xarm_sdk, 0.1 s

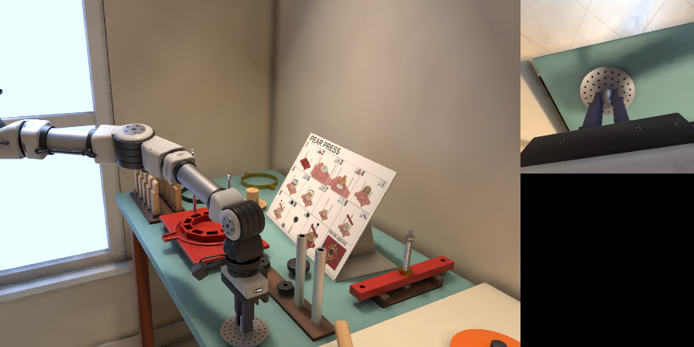R 658 -521 784, 1 -1 -100, 0 100 -1, 17. Base. Camera 311 -1170 1349, 48 82 -32, 87 -50 2
arm.set_servo_cartesian([658.0, -521.3, 783.8, -179.5, 0.8, -179.9])
arm.set_gripper_position(130)
base.move(0.0, 0.0, 0.0)

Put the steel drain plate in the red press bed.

arm.set_servo_cartesian([656.7, -518.4, 798.8, -179.4, 0.7, -179.8])
arm.set_gripper_position(0)
